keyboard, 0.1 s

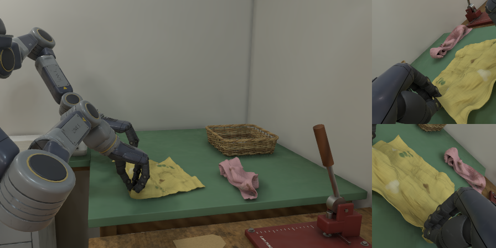R -132 356 868, 6 99 11, 87 -10 48, 0, tips 16 38 125, 22 50 126, 5 48 126, -13 47 122, -27 49 109. L -172 329 1059, 41 91 -4, -91 41 7, 0, tips 16 -48 121, 21 -57 126, 5 -49 123, -13 -49 122, -27 -51 109. Base. Camera 385, 0 21 98, 100 -2 0

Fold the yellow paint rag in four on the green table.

R> d1 s1 L> d1 little 0 1 0 B -1 0 0.1
